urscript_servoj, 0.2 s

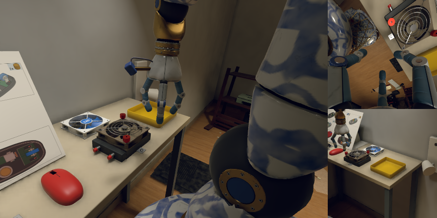R joints 25 -8 -20 128 -4 59 30, 255 -213 154, -1 -1 -100, 29 -96 0, 67, tips 0 -48 147, 33 19 147, -33 19 147. Torso joints 423. Base. Camera 132 204 342, 25 -89 -38, -94 -31 11
servoj([0.4342, -0.1350, -0.3545, 2.2407, -0.0683, 1.0312, 0.5300])
rq_move(135)
set_thumb([0.000, -0.048, 0.147])
set_index([0.033, 0.019, 0.147])
set_middle([-0.033, 0.019, 0.147])
set_torso([0.423])
set_base([0.000, 0.000, 0.0000])

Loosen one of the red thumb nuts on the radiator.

servoj([0.4394, -0.0970, -0.2664, 2.2259, -0.0433, 1.0105, 1.0962])
rq_move(175)
set_thumb([0.000, -0.036, 0.146])
set_index([0.022, 0.012, 0.146])
set_middle([-0.022, 0.012, 0.146])
